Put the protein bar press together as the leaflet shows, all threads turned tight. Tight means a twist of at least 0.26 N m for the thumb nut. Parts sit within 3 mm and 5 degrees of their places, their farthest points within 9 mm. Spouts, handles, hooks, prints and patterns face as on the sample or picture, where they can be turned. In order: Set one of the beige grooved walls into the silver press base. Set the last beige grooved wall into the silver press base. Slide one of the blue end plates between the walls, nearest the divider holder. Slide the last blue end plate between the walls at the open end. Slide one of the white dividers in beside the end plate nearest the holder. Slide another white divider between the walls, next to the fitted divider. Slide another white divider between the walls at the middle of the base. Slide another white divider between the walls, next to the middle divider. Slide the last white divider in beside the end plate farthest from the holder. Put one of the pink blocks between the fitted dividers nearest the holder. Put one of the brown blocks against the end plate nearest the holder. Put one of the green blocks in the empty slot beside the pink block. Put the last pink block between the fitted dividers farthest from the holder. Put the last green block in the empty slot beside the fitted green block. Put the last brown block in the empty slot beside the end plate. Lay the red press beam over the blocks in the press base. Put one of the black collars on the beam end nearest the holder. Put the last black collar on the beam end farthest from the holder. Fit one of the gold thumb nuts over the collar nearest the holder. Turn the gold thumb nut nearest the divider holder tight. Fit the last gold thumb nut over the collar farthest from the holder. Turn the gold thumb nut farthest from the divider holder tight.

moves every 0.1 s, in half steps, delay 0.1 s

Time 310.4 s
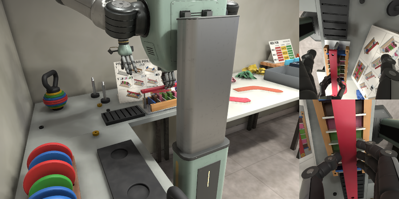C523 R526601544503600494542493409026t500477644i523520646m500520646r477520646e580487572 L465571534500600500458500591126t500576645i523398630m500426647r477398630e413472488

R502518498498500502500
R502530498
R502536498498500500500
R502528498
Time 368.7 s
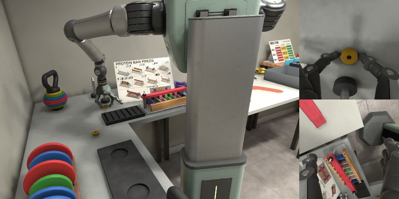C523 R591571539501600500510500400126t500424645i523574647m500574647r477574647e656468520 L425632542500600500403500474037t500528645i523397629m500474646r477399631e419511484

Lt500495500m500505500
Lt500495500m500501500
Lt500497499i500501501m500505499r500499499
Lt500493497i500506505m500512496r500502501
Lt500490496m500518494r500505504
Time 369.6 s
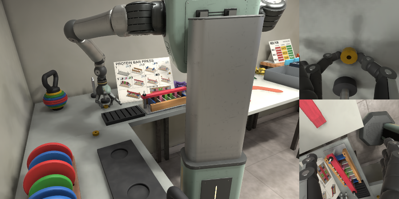C523 R591571539501600500510500400126t500424645i523574647m500574647r477574647e656468520 L425632542500600500403500474028t500524644i523404635m500478646r477409639e419511484

L502496498i500506504
L502486498r500502501e502488502
L507472497i500504502r500501501
L529454492i500504502r500501501
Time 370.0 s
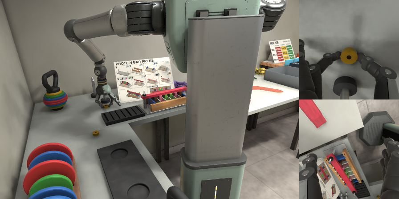C523 R591571539501600500510500400126t500424645i523574647m500574647r477574647e656468520 L425631542500600500403499474028t500524644i523411640m500478646r477411640e419510484

L557442486i500504502r500502501
L575434485i500505502r500501500
L585434484
L587434482i500505502
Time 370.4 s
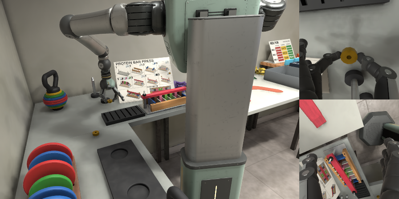C523 R591571538501600500510500400126t500424645i523574647m500574647r477574647e656468520 L435620540499600500403499474028t500524644i523416642m500478646r477415643e416505481

L588436480e505474511
L590436481
L590438481498500498500
L590440481
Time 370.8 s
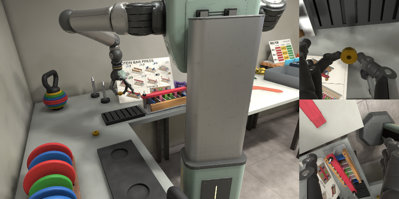C523 R591571539501600500510500400126t500424645i523574647m500574647r477574647e656468520 L454606537499600501403499474028t500524644i523421644m500478646r477417644e417500482

L590444479
L595450475e528474544
L597462472
L589486472
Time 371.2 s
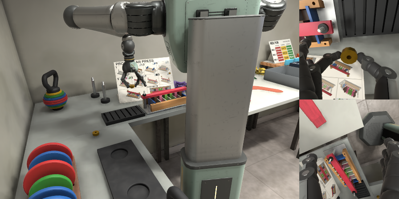C523 R591571538501600500510500400126t500424645i523574647m500574647r477574647e656468520 L474594533500600501403500474028t500524644i523421644m500478646r477417644e421496489

L579506473
L545520484
L515524494
L501516496
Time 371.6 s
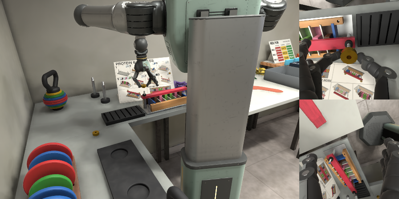C523 R592571539500600500510500400126t500424645i523574647m500574647r477574647e656468520 L489594528500600500403500474028t500524644i523421644m500478646r477417644e428496499

hold
hold
hold
hold
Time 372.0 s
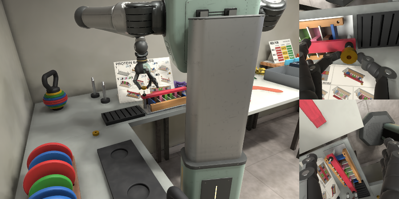C523 R591571538501600500510500400126t500424645i523574647m500574647r477574647e656468520 L489597528500600500403500474028t500524644i523421644m500478646r477417644e428497499

L502498498500480500500
L500498498500456500500
L500498498500434500500e502498502
L500498498500416500500
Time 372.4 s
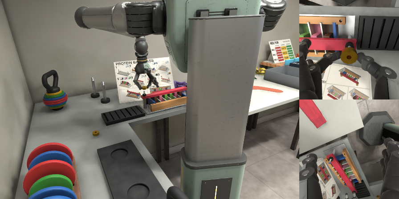C523 R592571539500600500510500400126t500424645i523574647m500574647r477574647e656468520 L490597528500600500409500459028t500524644i523421644m500478646r477417644e428498499

L500498498498406500500e509484507
L500498498498406500500
L502496498500404500500
L501498496500406500500e500508500
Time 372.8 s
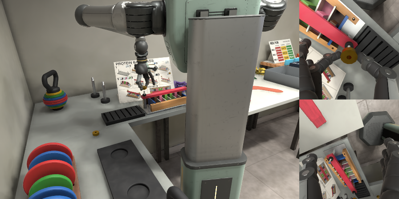C523 R592571539500600500510500400126t500424645i523574647m500574647r477574647e656468520 L489596528500600500454500411028t500524644i523421644m500478646r477417644e429496499

L498500498500422500500
L500498498500446500500
L500498498500472500500
L502498498500490500500
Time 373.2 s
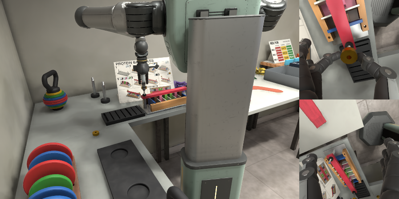C523 R592571539500600500510500400126t500424645i523574647m500574647r477574647e656468520 L489597528500600500509500400028t500524644i523421644m500478646r477417644e428498499

hold
hold
L499502496
L499506496502500500500
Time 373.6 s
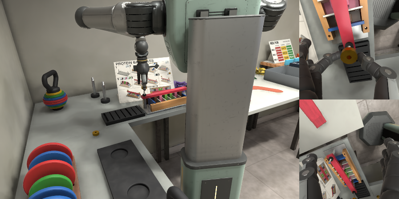C523 R592571539500600500510500400126t500424645i523574647m500574647r477574647e656468520 L490597528500600500514500401028t500524644i523421644m500478646r477417644e428498499

L499508496504500503500
L501506496
L500508498
L500510498
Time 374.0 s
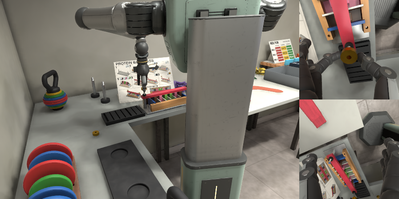C523 R592571538500600500510500400126t500424645i523574647m500574647r477574647e656468520 L489598528499600502513502401028t500524644i523421644m500478646r477417644e428499499

L500512498
L500510498
L500504498
L500500498
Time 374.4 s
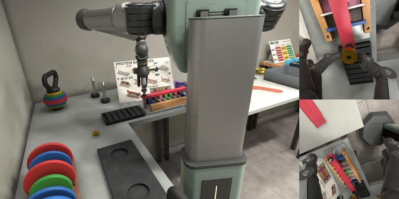C523 R592571539500600500510500400126t500424645i523574647m500574647r477574647e656468520 L489601528499600502513502401028t500524644i523421644m500478646r477417644e429500500

hold
hold
L500502498t500482494i500498499m500528488r500493495
L500506498498500500500t500472487m500542476
L500510498t500469485i500499500m500545472
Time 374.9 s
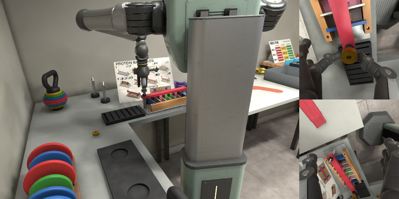C523 R592571538500600500510500400126t500424645i523574647m500574647r477574647e656468520 L489602528499600502513502401027t500524644i523421644m500478646r477417643e429501500

L500508500498504500500i500501501m500544473r500495497
L500504500498522500500t500472487i500502501m500542476e505498507
L502500498500546500500t500473488m500540477
L500498498500572500500t500474489i500502501m500538479
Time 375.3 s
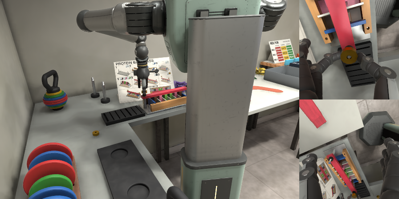C523 R592571539500600500510500400126t500424645i523574647m500574647r477574647e656468520 L489604528499600500507500400025t500523644i523420644m500480646r477413641e429501500

L500498498500594500500t500475489e503486505
L502498498500604500500t500475490m500537480
L502498498500604500500
L502498498500604500500e507486507
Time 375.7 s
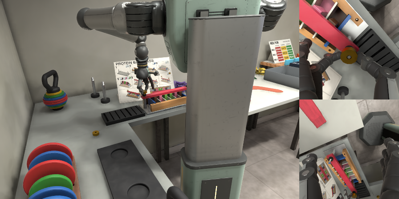C523 R592571539500600500510500400126t500424645i523574647m500574647r477574647e656468520 L489604528499600500446500416025t500523644i523422645m500479646r477411640e430499501

L502498498500606500500t500475490m500536481
L502498498500606502500t500476490
L503498496500606502500
L503498496500606500500m500535482e509486507
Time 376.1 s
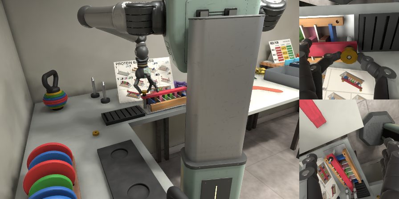C523 R592571539500600500510500400126t500424645i523574647m500574647r477574647e656468520 L489604528499600500402499479025t500523644i523422645m500480646r477411640e431497502

L503498496500602500500
L503498496500602500500
L501498496500604500500
L501498496500606500500e511488508
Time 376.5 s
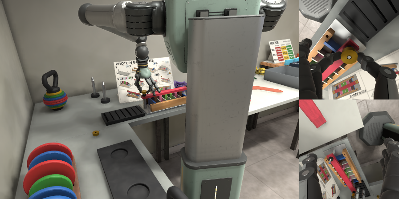C523 R592571539500600500510500400126t500424645i523574647m500574647r477574647e656468520 L490604528499600500416500553025t500523644i523422645m500480646r477411640e432494503

L501498496500604500500
L501498496502604500500e500506500
L501498496502604500500
L501498496502604500500
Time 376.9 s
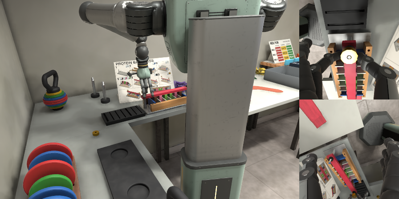C523 R592571539500600500510500400126t500424645i523574647m500574647r477574647e656468520 L490604528499600500479500598025t500523644i523422645m500480646r477411640e432493503

L501498496500604500500
L501498496500606500500e498504500
L499498496502606500500
L499498496502604500500
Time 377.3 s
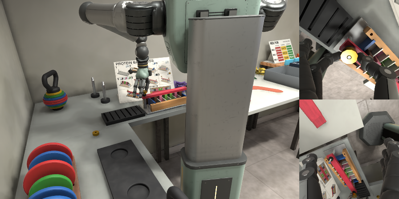C523 R592571539500600500510500400126t500424645i523574647m500574647r477574647e656468520 L490604528499600499555501584025t500523644i523422645m500479646r477411640e432493503

L498496498500604500500
L498498498500604500500e500504500
L500498498502604500500e496512497
L498496498502604500500
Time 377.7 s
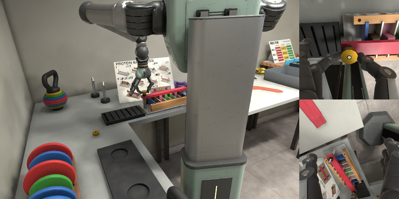C523 R592571539500600500510500400126t500424645i523574647m500574647r477574647e656468520 L490604528499600499598501521025t500523644i523422645m500480646r477411640e432493503

L498496498500604498500
L500498498500604500500
L500498498500600500500t500482493m500527488e505488505
L500496498500582500500t500494498m500510497
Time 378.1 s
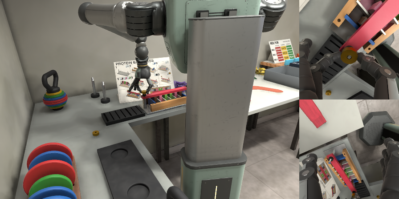C523 R592571539500600500510500400126t500424645i523574647m500574647r477574647e656468520 L489604528499600500584501445025t500523644i523422645m500480646r477411640e432493503

L500496498500560500500t500501500m500500501
L500498498500532500500m500499500
hold
L500498498500502500500t500500499m500500499
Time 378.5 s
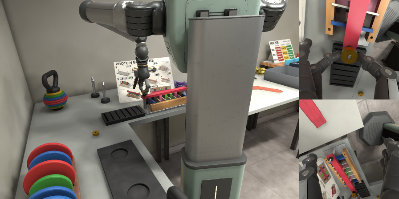C523 R592571539500600500510500400126t500424645i523574647m500574647r477574647e656468520 L489604528499600500551501414030t500525645i523422645m500477647r477411640e433491503

Lt500503500m500498500
Lt500506500i500492496m500494500r500496497
Lt500507500i500486492m500493500r500491493
Lt500504500i500486492m500495500
